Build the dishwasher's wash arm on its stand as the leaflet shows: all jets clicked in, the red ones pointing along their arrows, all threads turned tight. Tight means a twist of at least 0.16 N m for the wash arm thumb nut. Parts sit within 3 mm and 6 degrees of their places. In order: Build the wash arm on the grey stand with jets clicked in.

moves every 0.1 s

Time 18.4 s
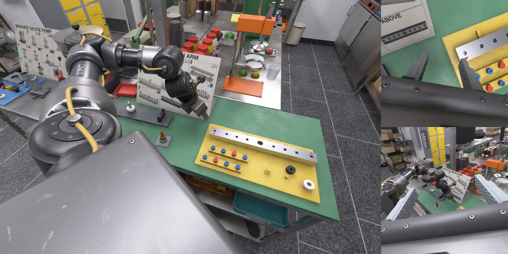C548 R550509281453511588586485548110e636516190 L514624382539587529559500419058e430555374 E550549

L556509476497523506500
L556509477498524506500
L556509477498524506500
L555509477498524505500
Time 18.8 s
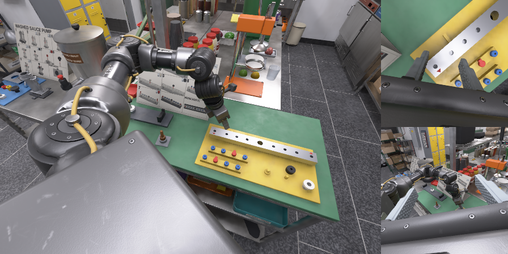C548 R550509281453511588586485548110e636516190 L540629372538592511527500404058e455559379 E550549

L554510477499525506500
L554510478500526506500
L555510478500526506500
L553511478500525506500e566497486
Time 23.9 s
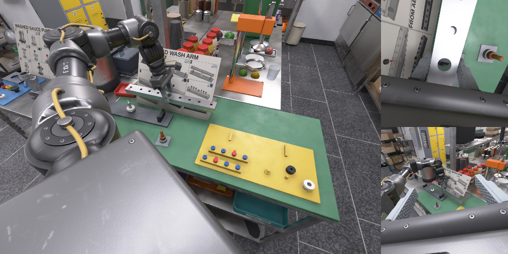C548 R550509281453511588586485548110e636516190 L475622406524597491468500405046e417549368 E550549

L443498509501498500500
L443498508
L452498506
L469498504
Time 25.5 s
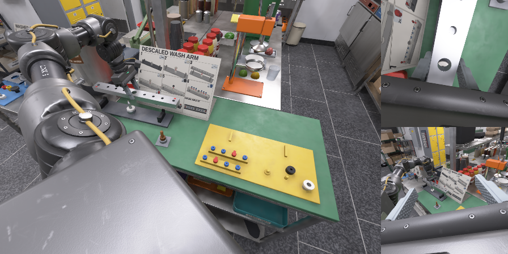C548 R550510281453511588586485548110e636517190 L435624412525597492469500405046e405547360 E550549

Re500501500 L488499501500499500500e499491499
L488499501e500489499
L489499501e500487499
L489501501e500488499
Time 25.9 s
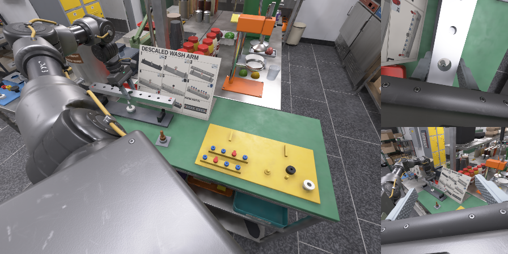C548 R550509281453511588586485548110e636516190 L431624413525597492470500405046e405543359 E550549

L488508501e503494501
L489513501e501499501
L493509501e501499501
L497503500
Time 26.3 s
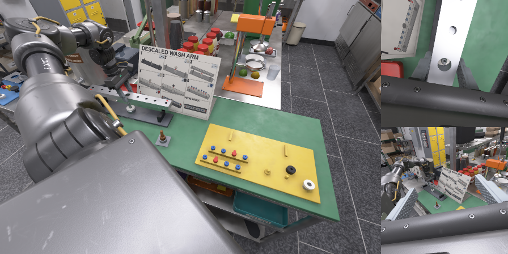C548 R550509281453511588586485548110e636516190 L427628413525597492470500405046e405542360 E550549

hold
hold
hold
hold
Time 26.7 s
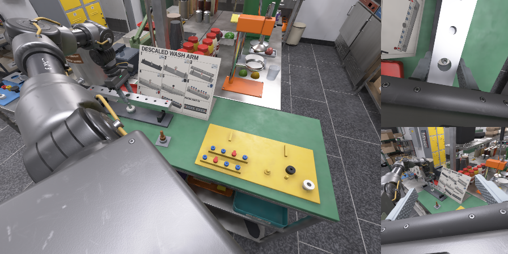C548 R550509281453511588586485548110e636516190 L427629414525597492470500405046e405542360 E550549

hold
L500497499
hold
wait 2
L497504498
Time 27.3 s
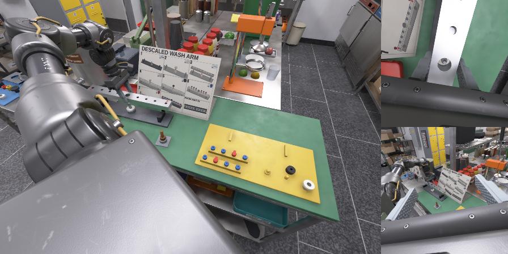C548 R550509281453511588586485548110e636516190 L427628414525597492470500405046e405542360 E550549

L494511498e501497500
L495517498
L497519498
L500518499
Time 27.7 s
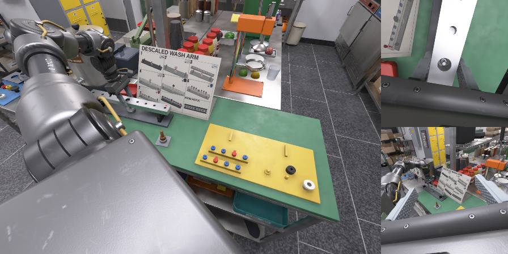C548 R550509281453511588586485548110e636516190 L425636413525597492470500405046e406543360 E550549

L500515500
L500513500
L500510499
L500506499
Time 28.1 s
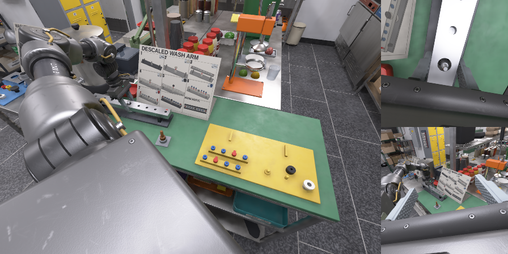C548 R550509281453511588586485548110e636516190 L425642413525597492470500404046e406547361 E550549

hold
hold
hold
L501499499500500500513
hold
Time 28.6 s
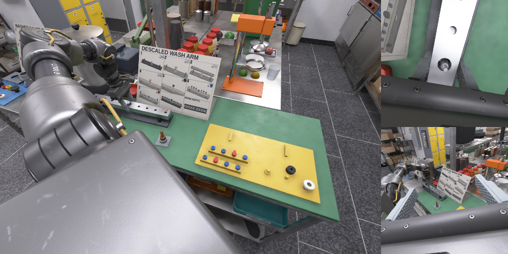C548 R550509281453511588586485548110e636516190 L425642413525597492470500405047e407548361 E550549

hold
hold
L500495500
L500486500
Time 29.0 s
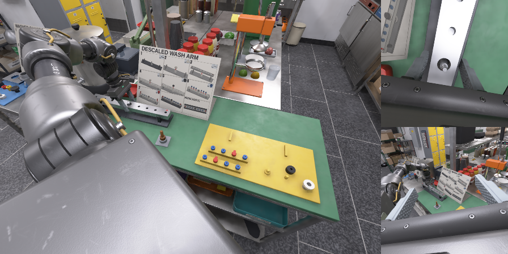C548 R550509281453511588586485548110e636516190 L425641413525597492470500405059e406548361 E550549

L509477497500499499500
L525474490499499498500
L541478483499499497500
L552487480499499496500
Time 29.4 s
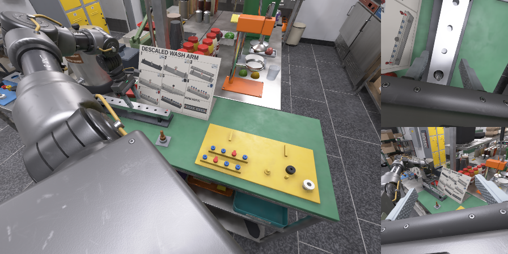C548 R550509281453510588586485548110e636516190 L436632409527596492472500404059e404539359 E550549

L557496479498499495500
L558500479498499494500
L558500480498499494500
L558499479499498494500
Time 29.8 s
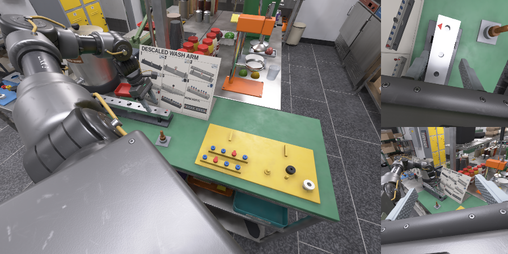C548 R550509281453511588586485548110e636516190 L457632401533594490473500404059e404540359 E550549

L558499478499498495500
L559498477499498495500
L558499477498499495500
L557500477498499494500
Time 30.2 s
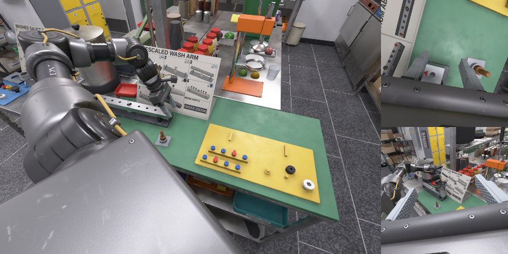C548 R550509281453510588586485548110e636516190 L480631393540591490475500403059e407549362 E550549

L556501476499499494500
L556500475499499494500
L555500474499499495500e524531511
L556499473499498495500
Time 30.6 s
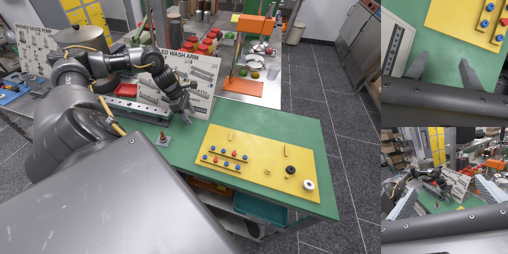C548 R550509281453511588586485548110e636516190 L506631381547587489477500403059e415562366 E550549

L555500472499498495500
L554501471499498495500
L553501470499499495500
L553501470499499494500
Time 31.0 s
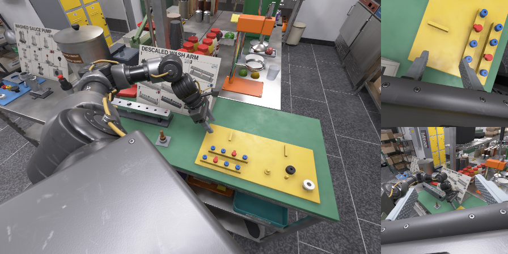C548 R550509281453511588586485548110e636516190 L528632369554584489480500402059e428574369 E550549

L553501468499499494500
L551501468499498495500
L551501467499498495500
L551502467499498495500
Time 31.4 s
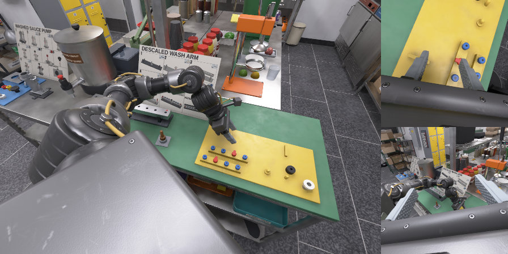C548 R550509281453511588586485548110e636516190 L549632356560579489482500402059e445586370 E550549

L550502465499499495500
L550502465499499494500
L549502464499499494500
L549502464499498495500
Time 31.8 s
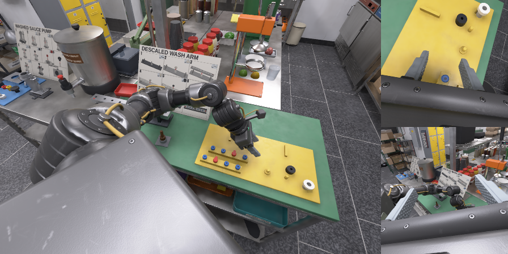C548 R550509281453511588586485548110e636516190 L569633342566574489484500401059e464596367 E550549

L549502464500498495500
L549502465500498495500
L549502464499498494500
L548502464499499494500
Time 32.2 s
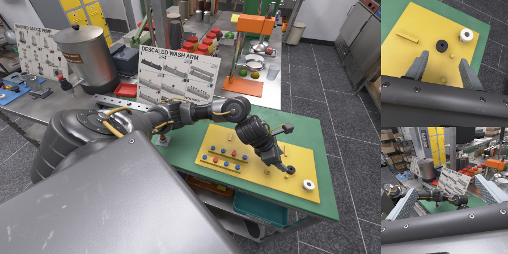C548 R550509281453510588586485548110e636516190 L589634327571569490486500401059e483604359 E550549

L548503464499499495500
L548503465500498495500
L542504470500498495500
L531507477500499496500
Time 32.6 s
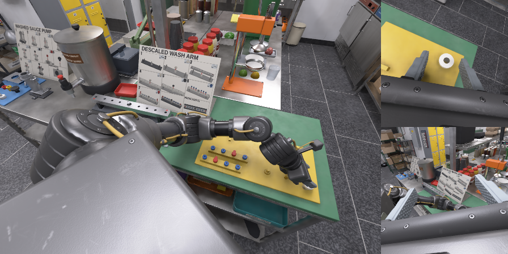C548 R550509281453510588586485548110e635516190 L607636314576565491488500401059e498610349 E550549

L518507487
L507504495
L501501500
hold
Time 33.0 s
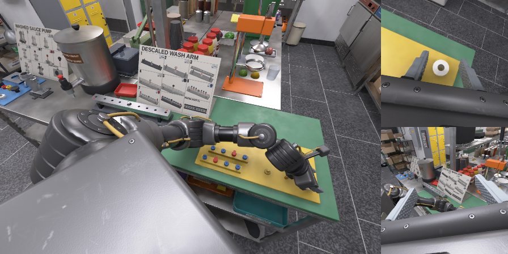C548 R550509281453511588586485548110e636516190 L611637312576564491488500401059e502611345 E550549

hold
hold
hold
hold
L499500501
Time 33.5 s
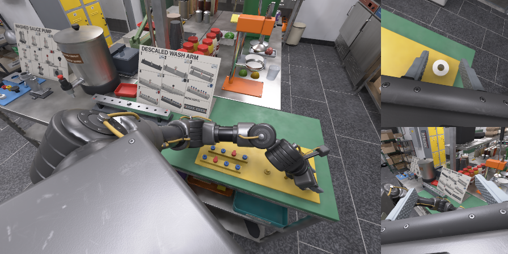C548 R550509281453510588586485548110e636516190 L610637312576564491488500401059e501611345 E550549

hold
hold
hold
L500508500500500500489
L500515500
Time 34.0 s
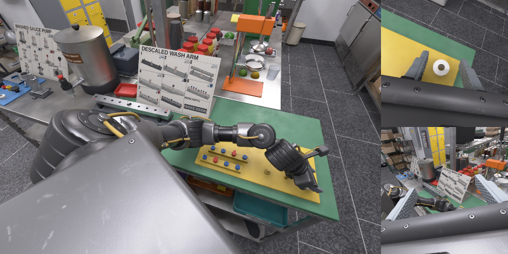C548 R550509281453510588586485548110e636516190 L610638312576564491488500401059e501612345 E550549

L500518500
L500515500
L500510500
hold
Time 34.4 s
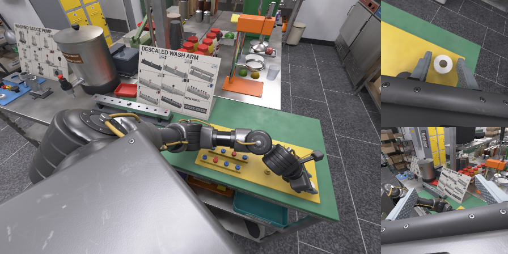C548 R550509281453510588586485548110e636516190 L611645312576564491488500401048e499614343 E550549

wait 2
L499500500500500500460
L499500500500500500460
L500500500500500500460
L500500500500500500460
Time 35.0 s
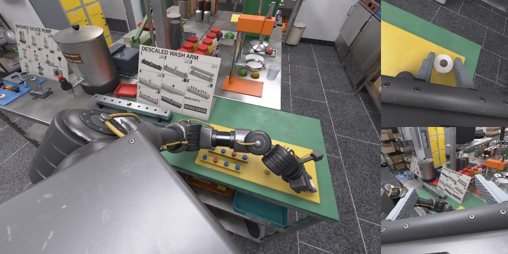C548 R550509281453510588586485548110e636516190 L610645312576564491488500401035e499614344 E550549

L500500500500500500490
L500500500500500500490
L499495501500500500490
L498486501
L490479508500499502500
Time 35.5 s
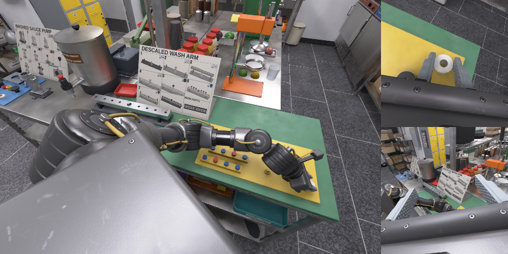C548 R550509281453510588586485548110e636516190 L610642312577564491488500401034e499613344 E550549

L475479519500499505500e494486517
L461483529501499508500
L454487534501500510500
L452489536501500511500
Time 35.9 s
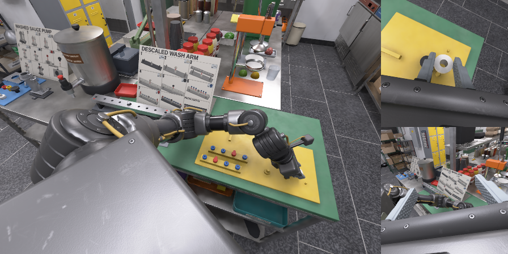C548 R550509281453510588586485548110e636516190 L597635322571570492489500401034e494607353 E550549

L451490537501499512500e478461538
L450490537501499512500e474449541
L450490538501499512500e471442540
L450490537501500512500e467442535
